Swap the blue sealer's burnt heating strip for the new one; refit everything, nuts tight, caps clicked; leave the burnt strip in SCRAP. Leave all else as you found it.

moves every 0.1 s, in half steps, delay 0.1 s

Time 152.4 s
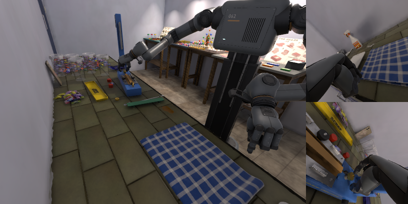C530 R450581506482587546402489481015t517524624i525568625m506544575r487540567e544524552 L578582324489594468530534589000t524456581i524453624m506456575r487459567e681545375

hold
R500498496 L503500497
R499500498
R500502500
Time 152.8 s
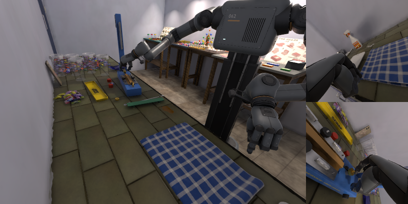C530 R451581506482586547402489481014t516525624i525568625m506544575r487540567e545523553 L578582323489594468530534589000t524456581i524453624m506456575r487459567e681545375

hold
R502500499
R502502499
hold
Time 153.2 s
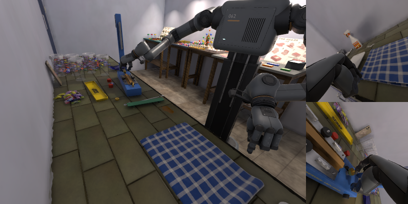C530 R451581506482586547402489481014t516525624i525568625m506544575r487540567e545524553 L578582324489594468530534589000t524456581i524453624m506456575r487459567e682545375

hold
hold
R515498462
R525498428
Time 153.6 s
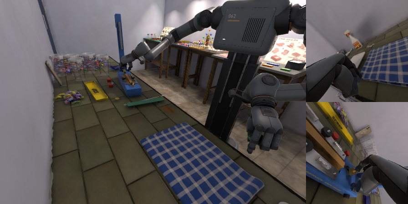C530 R451581505482586547402489482014t516525624i525568625m506544575r487540567e545524553 L578582324489594468530534589000t524456581i524453624m506456575r487459567e682545375

R503498436 L500502500
R477500470i500496499
R463500526e489486500
R468502566
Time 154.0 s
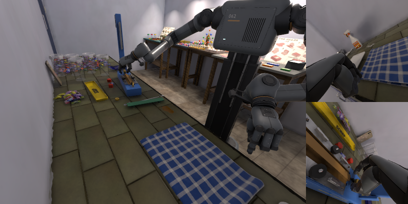C530 R449581496482587547402490481016t517524624i525568625m506544575r487540567e540527547 L578583323489594468530534589000t524456581i524453624m506456575r487459567e682545375

R496498566 L499498503
R522500534 L497498503
R536500477
R532498434
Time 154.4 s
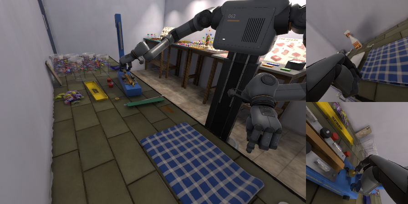C530 R451581505482587547402489482015t516524624i525568625m506544575r487540567e544524552 L578582324489594468531534589000t524456581i524453624m506456575r487459567e681545375

R505498436 L503502497
R478500468
R463500526e489486500
R468502566
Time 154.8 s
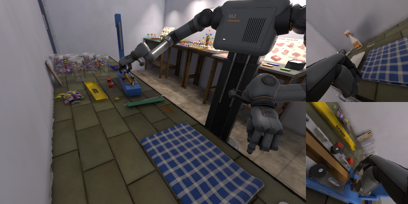C530 R450581495482586547402489481015t516525624i525568625m506544575r487540567e541528546 L578583323489594468530534589000t524456581i524453624m506456575r487459567e682545375

R495498564
R522500534 L496498501
R536500477
R532498434
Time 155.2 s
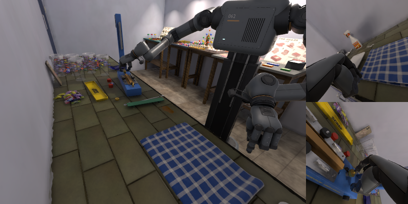C530 R452581503482587546402489481015t516525624i525568625m506544575r487540567e544524552 L578582324489594468531534589000t524456581i524453624m506456575r487459567e681545375

R505498436 L503502497
R478500468
R463498526
R468500565e505474524
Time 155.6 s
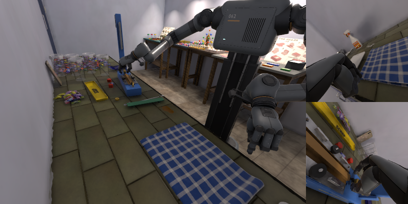C530 R450581495482586547402489481015t516525624i525568625m506544575r487540567e541527547 L578583323489594468530534589000t524456581i524453624m506456575r487459567e682545375

R495500562
R522500532 L497498503
R538500476
R534498435
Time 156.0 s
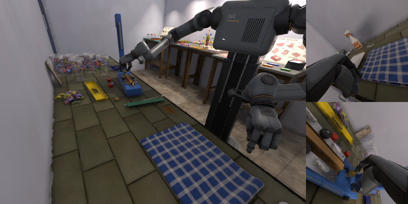C530 R452581503482587546402489481015t516525624i525568625m506544575r487540567e544524552 L578582324489594468531534589000t524456581i524453624m506456575r487459567e681545375

R503498438 L503502497
R477500468
R463500526
R468500565e508472525
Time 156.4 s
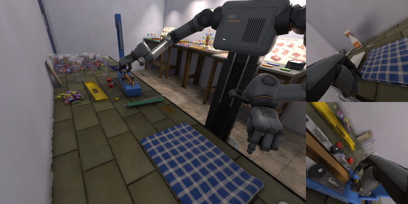C530 R450581495482586547402489481015t516525624i525568625m506544575r487540567e540527547 L578583323489594468530534589000t524456581i524453624m506456575r487459567e682545375

R495498564
R522500532 L497500503
R538502476
R534498435
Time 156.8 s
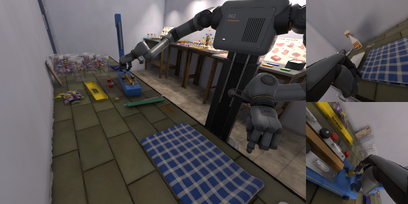C530 R452581503482587546402489481015t516525624i525568625m506544575r487540567e544524552 L578582324489594468531534589000t524456581i524453624m506456575r487459567e681545375

R503498438 L503500497
R477500468
R462500524
R468500565e505474524
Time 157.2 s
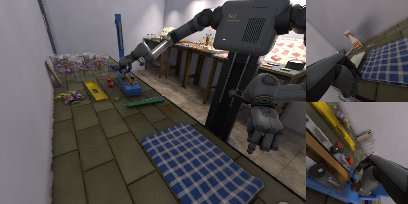C530 R450581495482586547402489481015t516525624i525568625m506544575r487540567e540527547 L578583323489594468530534589000t524456581i524453624m506456575r487459567e682545375

R495498564
R522500534 L497498503
R538500476
R532498435
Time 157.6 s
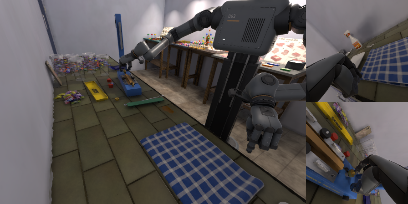C530 R452581503482587546402489481015t516525624i525568625m506544575r487540567e544523552 L578582324489594468531534589000t524456581i524453624m506456575r487459567e681545375

R503498436 L503502497
R477500468
R463500526
R468500566e508472525
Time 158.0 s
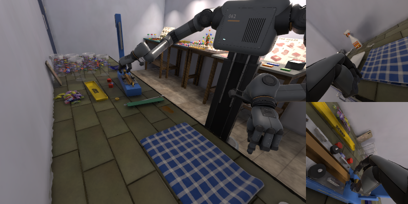C530 R449581496482587547402489481016t517523624i525568625m506544575r487540567e540526547 L578583323489594468530534589000t524456581i524453624m506456575r487459567e682545375

R497498562
R520500539 L497500503
R523500515
R510498503
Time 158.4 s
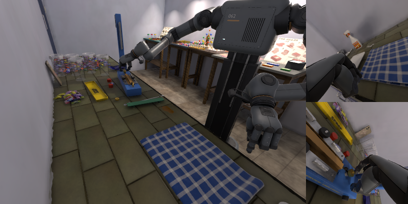C530 R451581506482587547402489481015t516524624i525568625m506544575r487540567e543522552 L578582324489594468531534589000t524456581i524453624m506456575r487459567e682545375

R500498496 L501500497
hold
R502502495
R515500462
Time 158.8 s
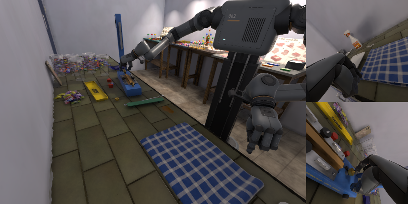C530 R451581505482586547402489481015t516525624i525568625m506544575r487540567e544522553 L578582324489594468530534589000t524456581i524453624m506456575r487459567e681545375

R524498430
R504498440
R478500472
R463500526
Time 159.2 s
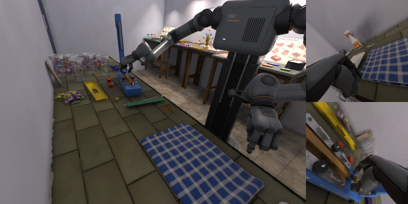C530 R452580495481586547402489481015t516525624i525568625m506544575r487540567e541526548 L578582324489594468530534589000t524456581i524453624m506456575r487459567e681545375

R468500565e506472526
R496500566t500501500
R522500534t500505499 L499498503
R538500476t500501500
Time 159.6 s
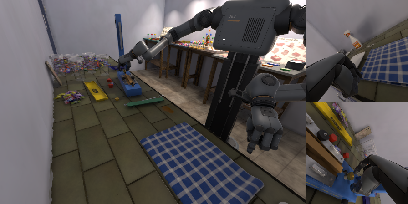C530 R449581505482587547402490481016t517524624i525568625m506544575r487540567e542522551 L578582324489594468530534589000t524456581i524453624m506456575r487459567e682545375

R532498434
R503498436 L501502497
R478500466
R463500526
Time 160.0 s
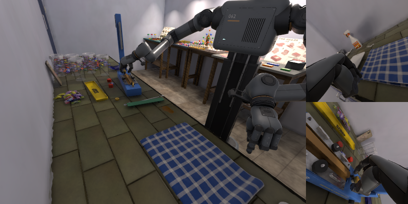C530 R451580495482586547402489482015t517524624i525568625m506544575r487540567e540526547 L578583323489594468530534589000t524456581i524453624m506456575r487459567e681545375

R468500566
R497498564e518472534
R522500532t499505499
R536500477t500502500
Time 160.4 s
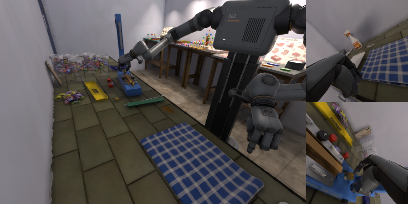C530 R450581505482587546402489481015t517524624i525568625m506544575r487540567e543522552 L578582324489594468530534589000t524456581i524453624m506456575r487459567e681545375

R532498435 L499502498
R505498436 L501502497
R478500468
R463500526t500499500
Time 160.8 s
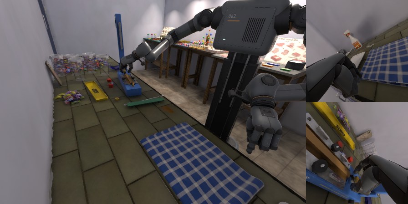C530 R451580495482586547402489482014t517525624i525568625m506544575r487540567e540526547 L578583323489594468530534589000t524456581i524453624m506456575r487459567e682545375

R468500565e507474523
R497500564
R522500532t499505499 L497498503
R536502477t500502499
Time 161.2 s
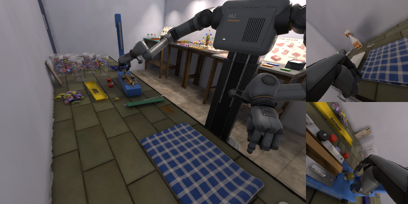C530 R450581505482587546402489481016t517524624i525568625m506544575r487540567e543522552 L578582324489594468530534589000t524456581i524453624m506456575r487459567e681545375

R532498435
R505498436 L503502497
R478500466
R463500526e489486500
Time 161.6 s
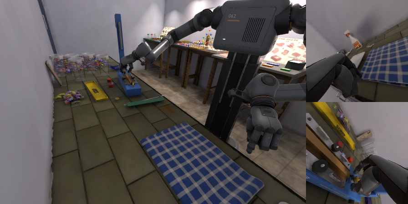C530 R452580495481586547402489482015t517525623i525569625m506544575r487540567e541525548 L578583324489594468530534589000t524456581i524453624m506456575r487459567e681545375

R468500566
R495498564t499501500
R523500532 L496498501
R538502476
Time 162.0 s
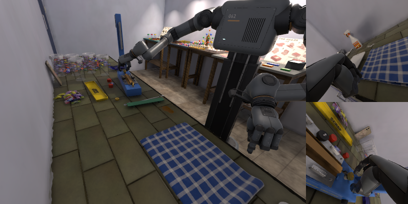C530 R450580505482587546402489481015t517524623i525568625m506544575r487540567e543521552 L578582324489594468530534589000t524456581i524453624m506456575r487459567e681545375

R532500435
R503498436 L504502499
R477500468
R463498526
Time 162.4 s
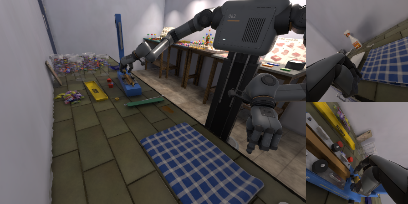C530 R451580495482586547402489482015t517525623i525568625m506544575r487540567e540525547 L578583323489594468530534589000t524456581i524453624m506456575r487459567e682545375

R468500566e508474525
R497500562e518472534
R523502532 L496498501
R538500476
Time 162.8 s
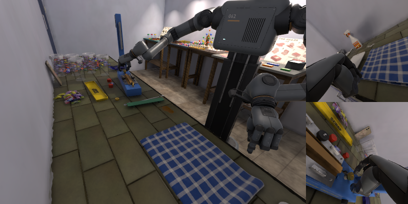C530 R450581505482587546402489481015t517524623i525568625m506544575r487540567e543521552 L578582324489594468530534589000t524456581i524453624m506456575r487459567e681545375

R532498435
R503498436 L503502497
R480500461
R478498487
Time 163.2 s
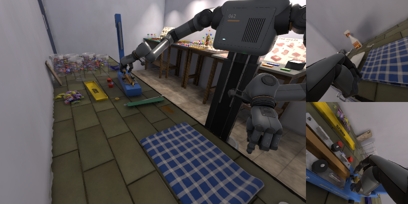C530 R451580494482586547402489482015t517524623i525568625m506544575r487540567e540525547 L578583323489594468530534589000t524456581i524453624m506456575r487459567e682545375

R490500497
hold
R503500501 L499500503
L498500501
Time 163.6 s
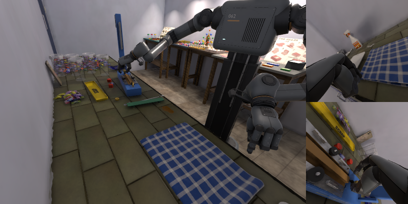C530 R450580494482587547402489481015t517524623i525568625m506544575r487540567e539526546 L578582324489594468530534589000t524456581i524453624m506456575r487459567e682545375

R497500508
R483500539
R478500569e512470530
R497498562
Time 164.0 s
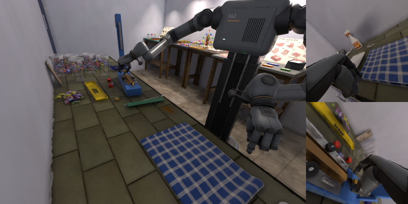C530 R448580501482586547402490481018t517521624i525568625m506544575r487540567e540523549 L578582323489594468530534589000t524456581i524453624m506456575r487459567e681545375

R520502529
R535502473
R532498434 L503502497
R505496438 L503502497
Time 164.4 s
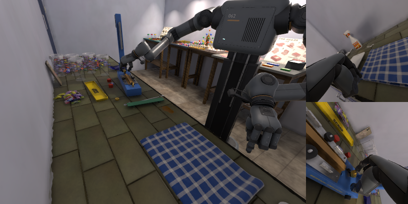C530 R453580501482586547402489482016t517524623i526571626m506544575r487540567e543522552 L578582324489594468531534589000t524456581i524453624m506456575r487459567e681545375

R482500471
R465500527
R469502562e505474524
R494500539e508480520
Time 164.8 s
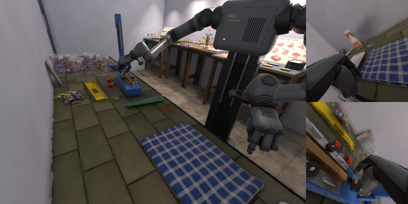C530 R449580499482587547402490481018t517521624i525568625m506544575r487540567e540524547 L578583323489594468530534589000t524456581i524453624m506456575r487459567e682545375

R516500498 L498498501
R519498482 L497500499
R508500488 L501502497
hold
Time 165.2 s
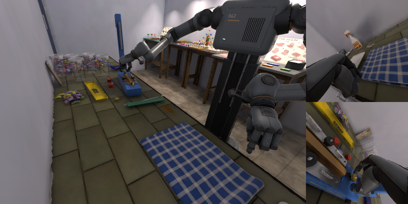C530 R451580500482586547402489481015t517524623i525568625m506544575r487540567e541522550 L578582323489594468530534589000t524456581i524453624m506456575r487459567e681545375

R500500500
hold
hold
hold
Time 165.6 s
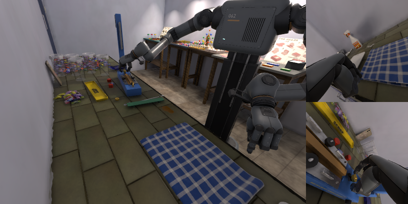C530 R451580500482587547402489481015t517524623i525568625m506544575r487540567e541523550 L578582324489594468530534589000t524456581i524453624m506456575r487459567e681545375

hold
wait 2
R500498500
hold
hold
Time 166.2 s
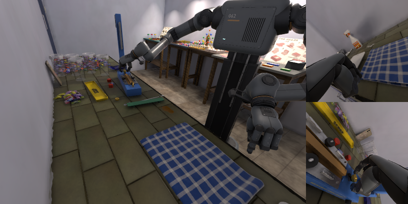C530 R451580500482587547402489481015t517524623i525568625m506544575r487540567e541522550 L578582324489594468530534589000t524456581i524453624m506456575r487459567e681545375

hold
R503500523
R505500535500498500500
R517500493
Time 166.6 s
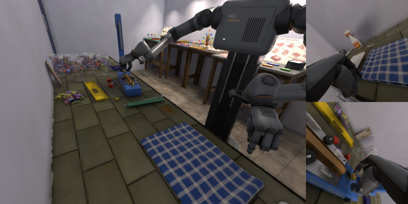C530 R451580502482586547402489481015t517524623i525568625m506544575r487540567e542522551 L578582323489594468530534589000t524456581i524453624m506456575r487459567e682545375

R523500444
R502500441
R478500468
R464500523e488488498
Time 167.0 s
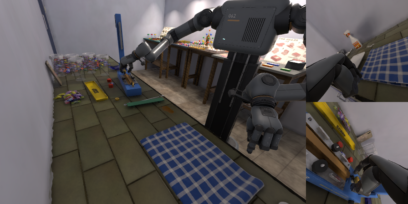C530 R451580494481586547402489481015t517524623i525568625m506544575r487540567e540525547 L578583323489594468530534589000t524456581i524453624m506456575r487459567e681545375

R468500566499500498500
R496498566 L500498504
R522500534t499505500 L497498503
R538502476
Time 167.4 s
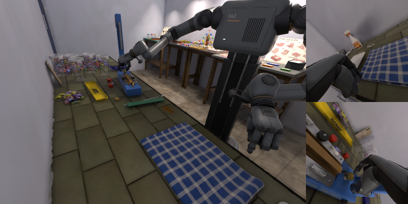C530 R449580505482587546402490481016t517524623i525568625m506544575r487540567e541521551 L578582324489594468530534589000t524456581i524453624m506456575r487459567e682545375

R532498434
R503498436 L503502497
R477500468
R463500526t500499500
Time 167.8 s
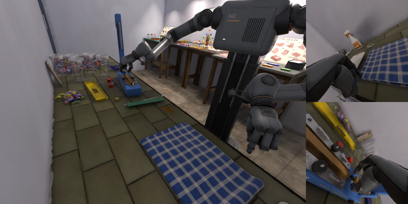C530 R452580495482587547402490481015t517525624i525568625m506544575r487540567e540524549 L578583323489594468530534589000t524456581i524453624m506456575r487459567e681545375

R468500566e507474523
R495500564e518470534
R522500532t499505499 L497498503
R538502476
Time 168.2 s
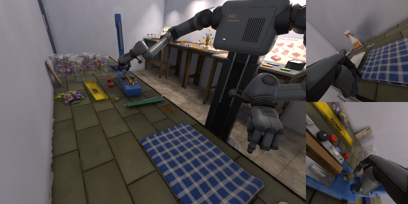C530 R450580505482587546402490481016t517524624i525568625m506544575r487540567e542520552 L578582324489594468530534589000t524456581i524453624m506456575r487459567e681545375

R532498435t500501500
R505498436 L503502497
R478500466
R463500526
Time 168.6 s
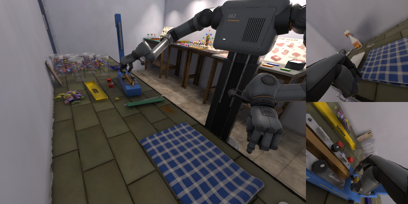C530 R451580494482587547402490481015t517525624i525568625m506544575r487540567e539524547 L578583323489594468530534589000t524456581i524453624m506456575r487459567e682545375

R468502566e507474523
R495500564
R522500532t499505499 L497500503
R538500476
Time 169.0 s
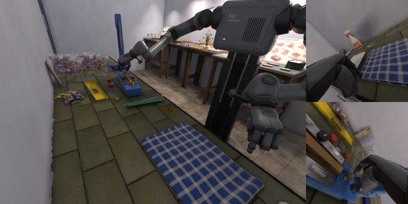C530 R450580505482587546402490481015t517524624i525568625m506544575r487540567e542520552 L578582324489594468531534589000t524456581i524453624m506456575r487459567e681545375

R532498435
R505498436t500499500 L503500497
R478500466t500499500
R463500526
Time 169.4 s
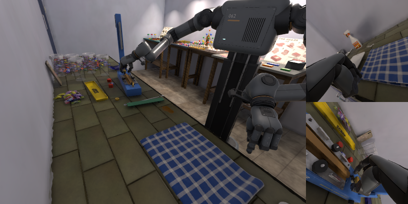C530 R452580494482587547402490481015t517525623i525568625m506544575r487540567e540523549 L578582324489594468530534589000t524456581i524453624m506456575r487459567e681545375

R468502566e505472524
R497500562
R523500532t500504500 L496498501
R538500476 L497500499
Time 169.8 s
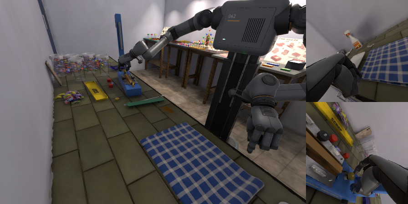C530 R449580505482587546402490481016t517524624i525568625m506544575r487540567e540520551 L578582324489594468530534589000t524456581i524453624m506456575r487459567e682545375

R532498435
R503498436 L503502497
R476500471
R463500526 L501500502
